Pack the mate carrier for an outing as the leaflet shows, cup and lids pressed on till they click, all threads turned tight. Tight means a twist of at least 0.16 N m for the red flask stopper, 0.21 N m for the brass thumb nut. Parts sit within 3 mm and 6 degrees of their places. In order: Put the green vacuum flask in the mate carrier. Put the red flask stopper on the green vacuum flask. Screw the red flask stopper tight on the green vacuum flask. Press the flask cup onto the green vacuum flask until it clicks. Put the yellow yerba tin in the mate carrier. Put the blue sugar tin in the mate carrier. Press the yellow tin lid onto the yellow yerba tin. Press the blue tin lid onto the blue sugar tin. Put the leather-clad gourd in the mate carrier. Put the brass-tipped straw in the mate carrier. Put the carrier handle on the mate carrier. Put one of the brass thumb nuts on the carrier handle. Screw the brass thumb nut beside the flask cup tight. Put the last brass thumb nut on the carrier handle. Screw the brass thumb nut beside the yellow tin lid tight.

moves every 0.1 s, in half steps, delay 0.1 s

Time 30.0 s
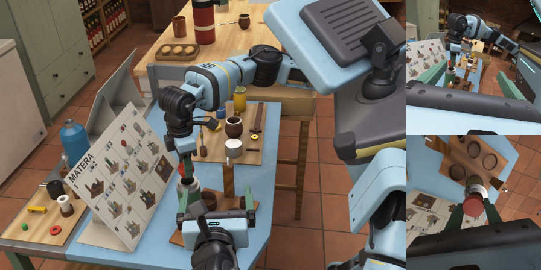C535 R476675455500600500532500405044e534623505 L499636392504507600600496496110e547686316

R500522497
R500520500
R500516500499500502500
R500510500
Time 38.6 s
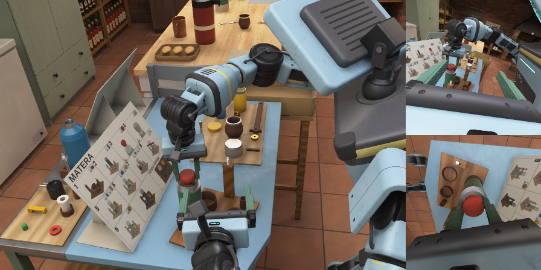C535 R477679454499600500400499500044e535622505 L499636392504507600600496496110e547686316

R500510500499602502500
R499510502500602500500
R499510502500604500500
R500508500499604502500
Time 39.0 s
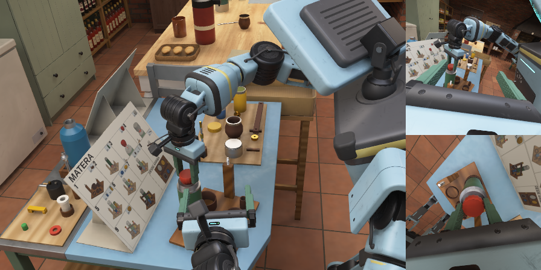C535 R477679454500600499429500570044e535620504 L499636392504507600600496496110e547686316

R500508500499602502500e502484497
R499508502500602500500
R500508500500604500500
R500508500502604501500
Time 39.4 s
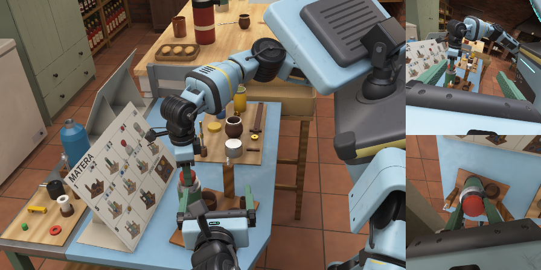C535 R476679454500600499509501600044e536617503 L499636392504507600600496496110e547686316

R500508500502602501500
R499508502500602500500
R500508500502604501500
R500508500502604501500e507480488
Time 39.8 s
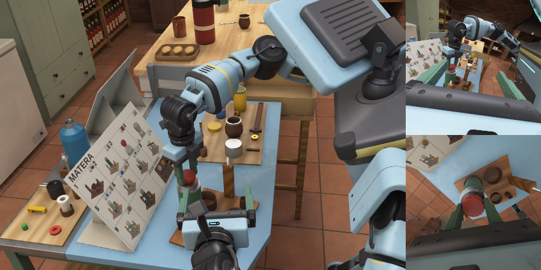C535 R476679454500600499577501564044e537614501 L499636392504507600600496496110e547686316

R499508502500602500500
R500506500502602501500
R500506500502602501500
R499506502500596500500
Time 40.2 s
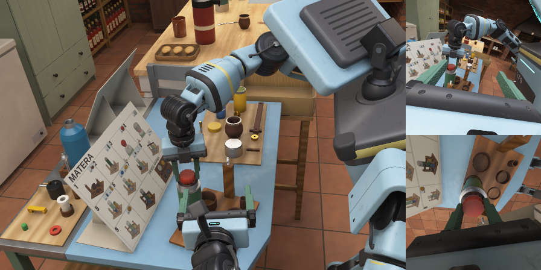C535 R477680454499600499600501502044e538611499 L499636392504507600600496496110e547686316

R499506502500560500500
R500506500502522501500
hold
hold
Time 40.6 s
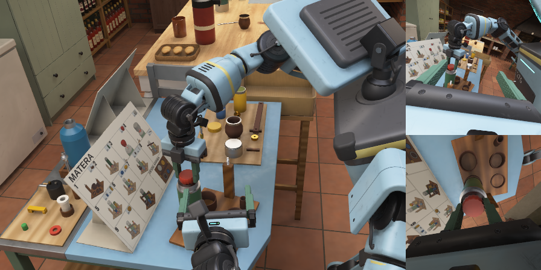C535 R477680454499600499590500457044e538609498 L499636392504507600600496496110e547686316

R499504502
R499502502500500500511
hold
hold
